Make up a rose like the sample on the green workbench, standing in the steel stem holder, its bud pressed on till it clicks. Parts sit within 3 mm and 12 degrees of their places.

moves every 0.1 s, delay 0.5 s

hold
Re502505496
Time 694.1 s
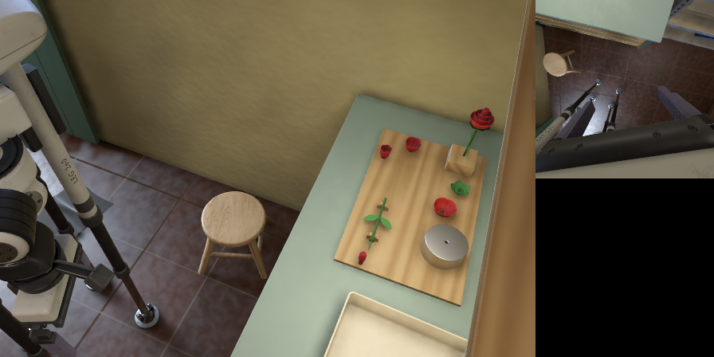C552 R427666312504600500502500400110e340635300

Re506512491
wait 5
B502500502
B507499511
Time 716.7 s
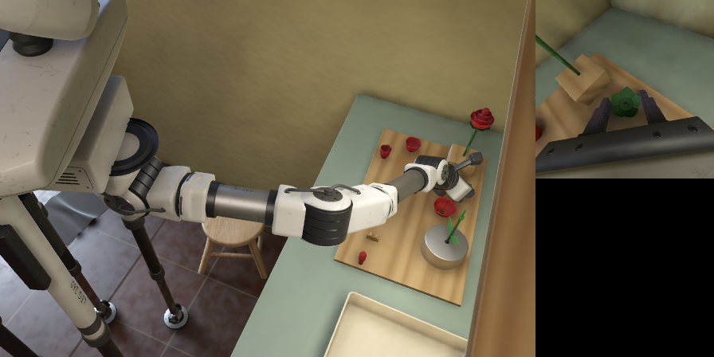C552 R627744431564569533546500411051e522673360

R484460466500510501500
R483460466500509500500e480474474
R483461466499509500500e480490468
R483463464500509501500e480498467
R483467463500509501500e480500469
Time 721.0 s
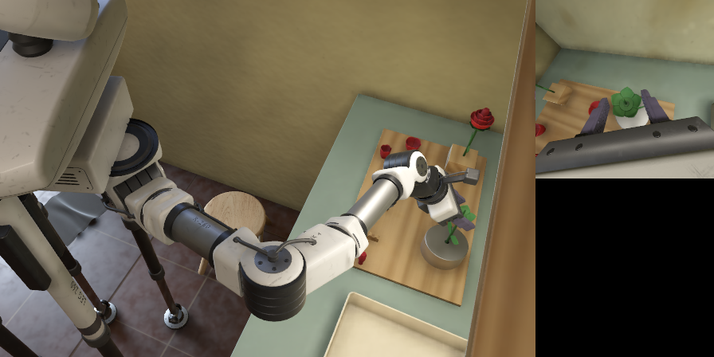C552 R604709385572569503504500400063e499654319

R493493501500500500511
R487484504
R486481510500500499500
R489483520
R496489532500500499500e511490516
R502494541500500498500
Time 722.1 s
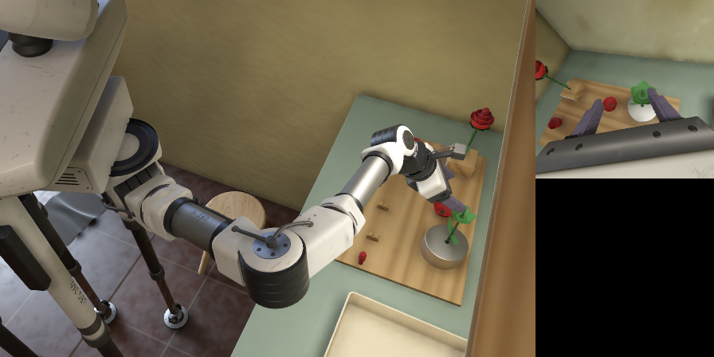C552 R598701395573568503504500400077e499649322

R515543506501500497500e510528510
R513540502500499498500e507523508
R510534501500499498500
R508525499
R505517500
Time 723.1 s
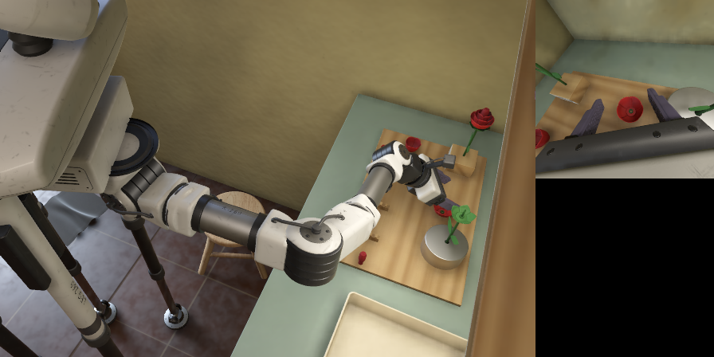C552 R611731413578563504505500400077e515669340

R500507499
R500514499
R500519499
R500518499
R500515499
R499511500e500504501
hold
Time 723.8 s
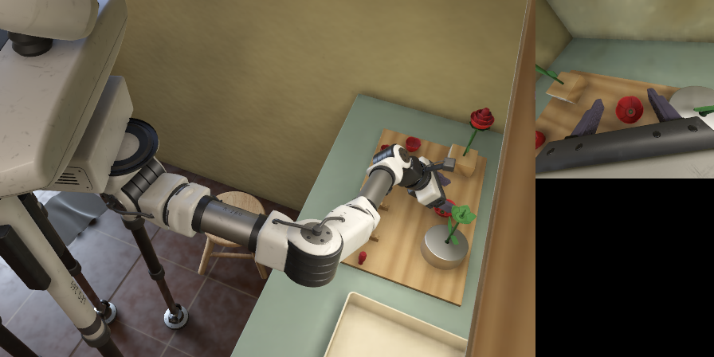C552 R611734413578563504505500400077e515672340

R500501500
hold
R500500500500500500475
hold
R500500500
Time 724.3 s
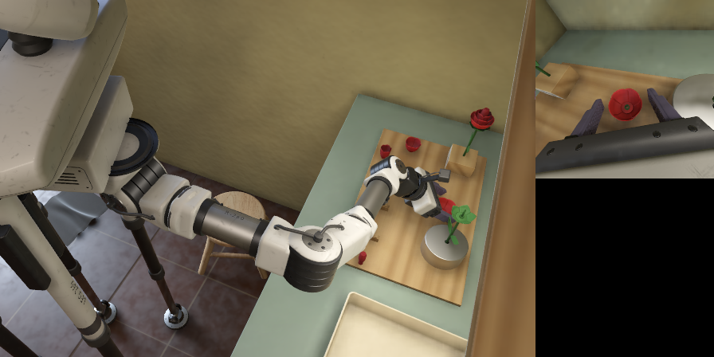C552 R611743413578563504505500400077e516677341

hold
hold
hold
hold
hold
R500500500500500500493
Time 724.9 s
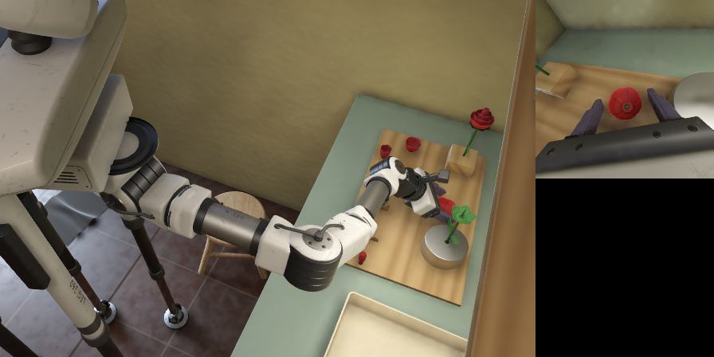C552 R611743413578563504505500400073e516677341

R500500500500500500504
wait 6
R500488500
R499474498
R498460494
R498452491e494467490
R497448488e491464488
R495448484e488466486
R494449481500501500500e485468484
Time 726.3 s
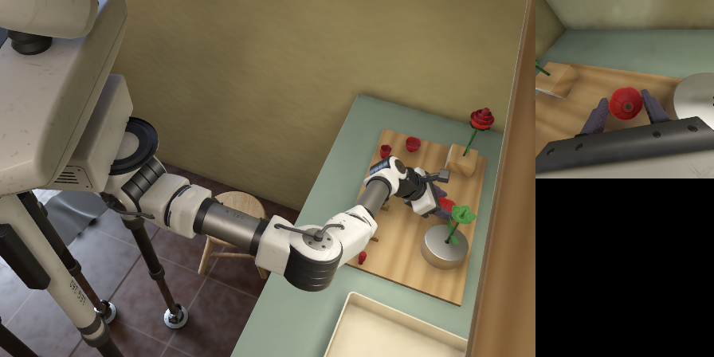C552 R611741413578562504505500400057e516676341

R494450478e483469484
R494453475e481471483
R493458472
R492470471
R492484470500501500500
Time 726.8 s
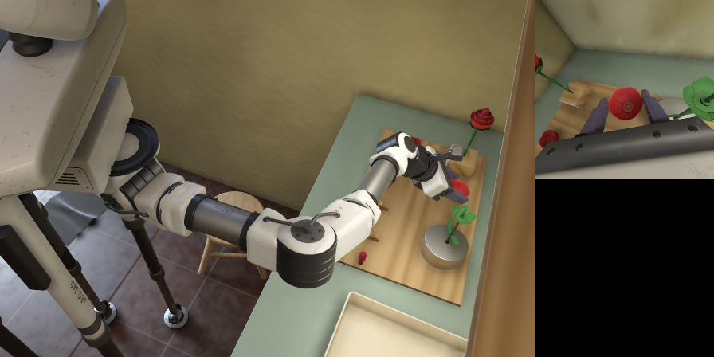C552 R609716407578562504505500400057e511659334

R494500475
R496512481
R498518489
R499517496
R500510499
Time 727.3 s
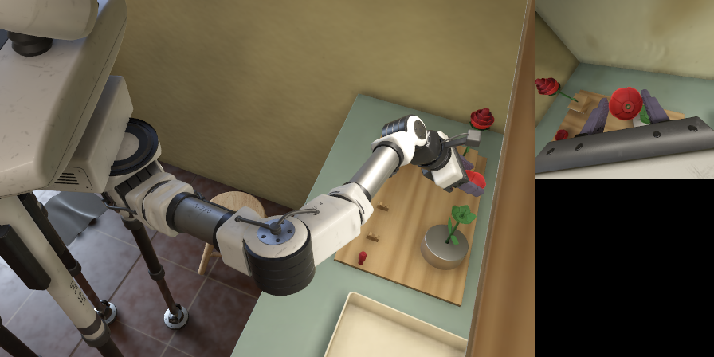C552 R605692393578562504504500400057e500645324

hold
hold
hold
hold
hold
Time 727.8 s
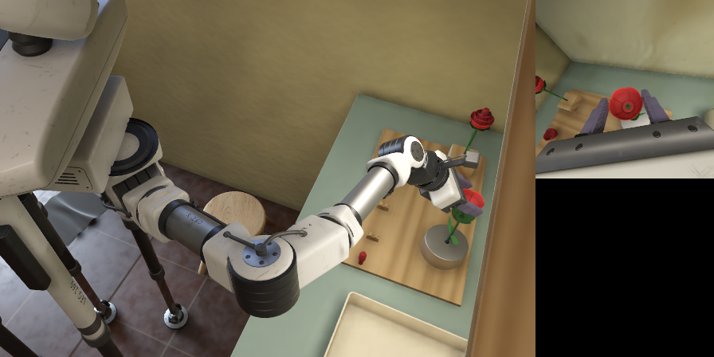C552 R603697385578562503504500400057e496648318

R501500500
R502502500
R502504500
R501505500
R500505500
R499505501
R500505500
R500505500e501498502
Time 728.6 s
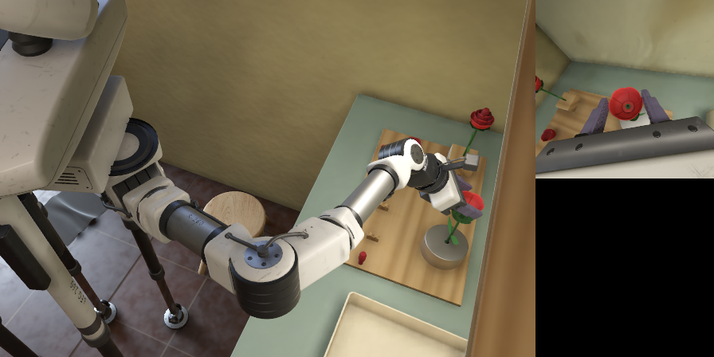C552 R604698385578562503504500400057e496649318

R500505500e501498502
R500505501e501502500
R500505500
R500504500
R500503500
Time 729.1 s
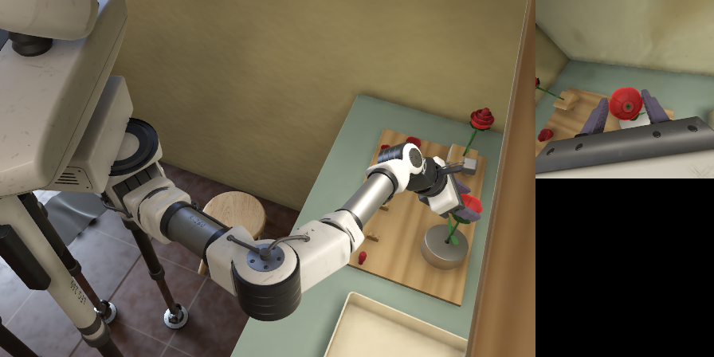C552 R604701385578562503504500400057e497651318

R500502500
R500502500
R500502500500500500516
hold
hold
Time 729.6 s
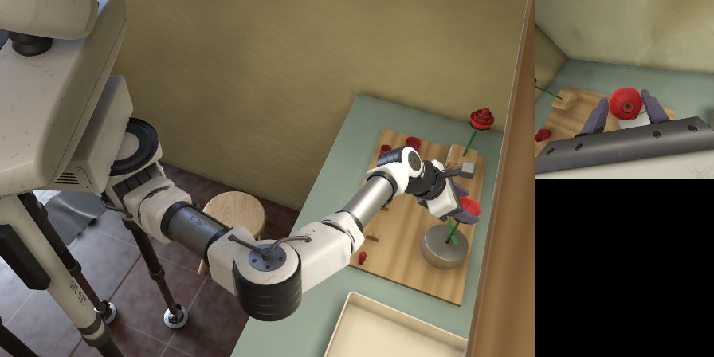C552 R604704385578562503504500400057e497651318

hold
hold
hold
hold
hold
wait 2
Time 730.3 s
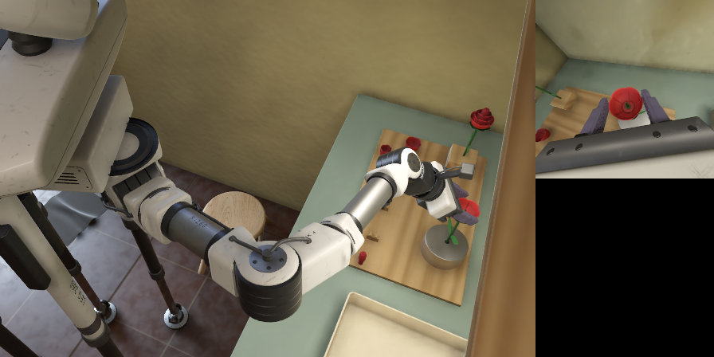C552 R604704385578562503504500400057e497652318

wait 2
R492492501500500500490
R484484504
R479485513500497500500
R478492523500494500500
R481505536500491500500
R485514546500488500500e512507510
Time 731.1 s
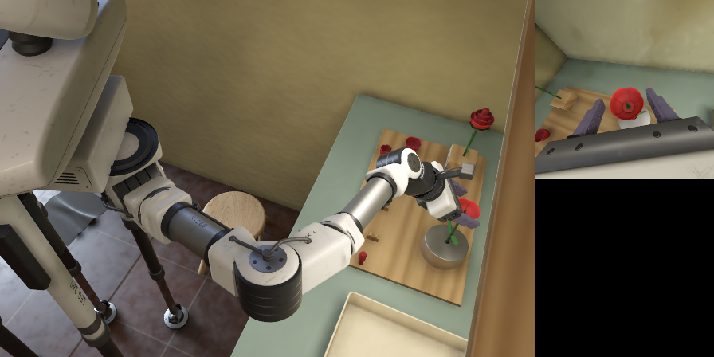C552 R604704385578562503504500400073e497652318

R491519551500487500500e518508517
R496520552500487500500
R502520552500487500500
R505521552500489500500
R508520551500490500500e524514532
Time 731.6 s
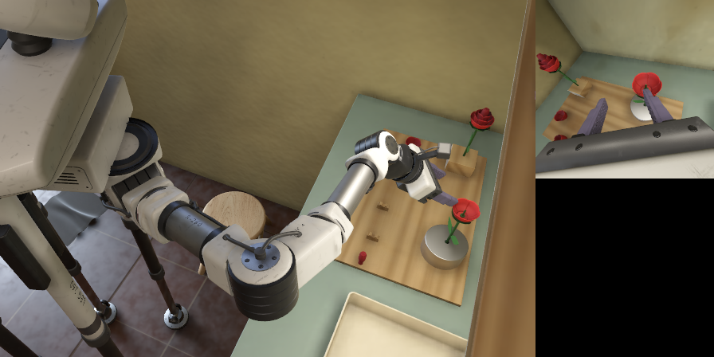C552 R593701397578562511514500401063e496649317

R510519551500490500500e522514533
R511519550500490500500e521514536
R511519550500490499500e519515537
R511520550501491499500e517516538
R511520548501491500500
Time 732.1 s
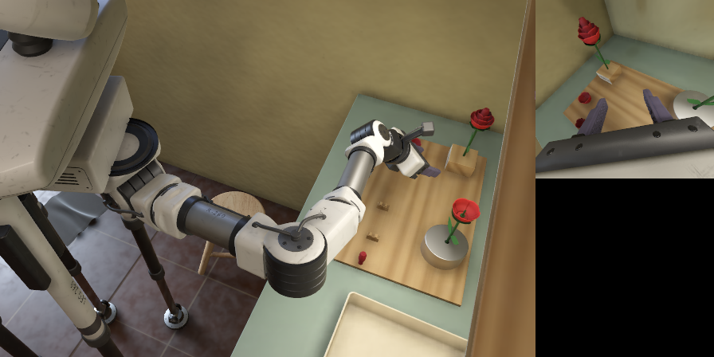C552 R593712426573562528536500407063e508657329

R509519543500491500500
R507518536500491500500
R503515526500492500500
R501511516500494499500
R501506507
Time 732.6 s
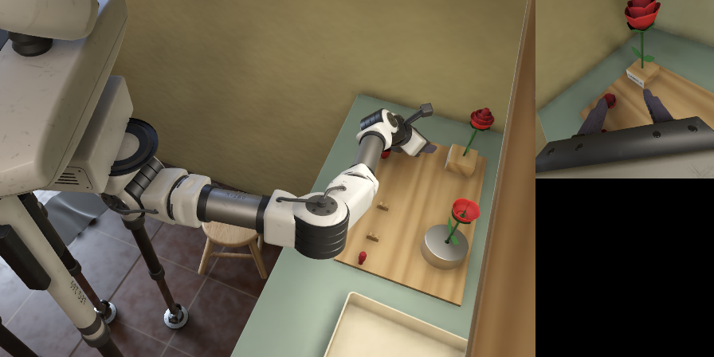C552 R599723454567562541553500415063e519664349

R501502502501499500500
hold
hold
hold
R500507500
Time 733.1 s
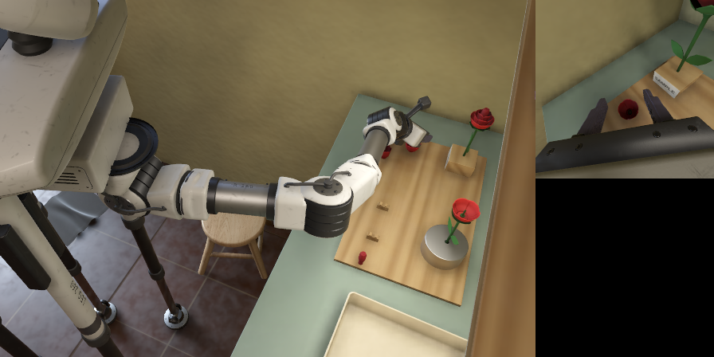C552 R601731469561562550564499423063e523671363

R500515500
R500519500e500509502
R500518500
R500514500
R500511499
R500506499
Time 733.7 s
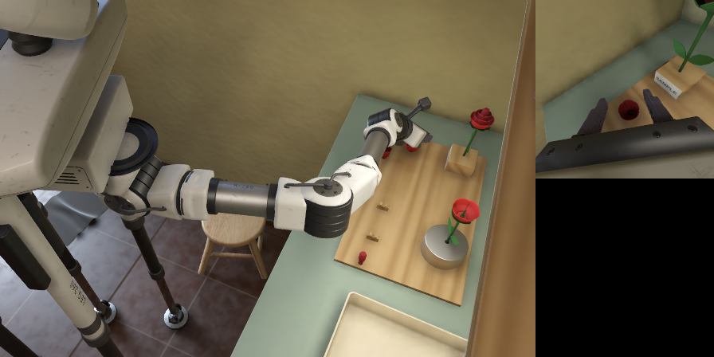C552 R602732469560562551564500423063e523672364

hold
hold
R500500500500500500476
hold
hold
